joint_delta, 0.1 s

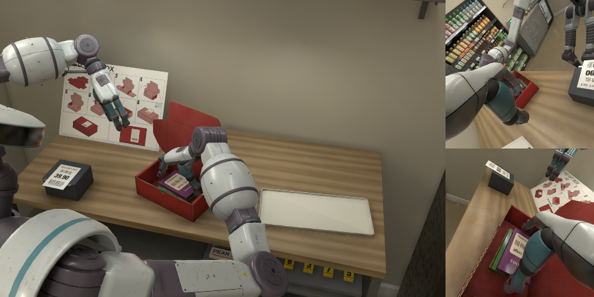R joints 79 30 -50 97 75 -76 -31, 726 -1 54, 4 1 -100, 16 99 2, 119, tips 21 -23 147, 30 138 150, 6 139 149. L joints 120 53 -93 81 136 -82 -94, 744 259 206, 8 -18 -98, 44 89 -13, 60, tips 22 -18 153, 30 -98 155, 6 -98 155. Torso joints 441. Base. Camera -255 -677 1057, 72 38 -59, 48 -88 2

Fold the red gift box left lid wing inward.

R500500500498501500498499t500501500i500505497m500500500 L493474511479500488473501t500501500i500501500m500500500 B500500500
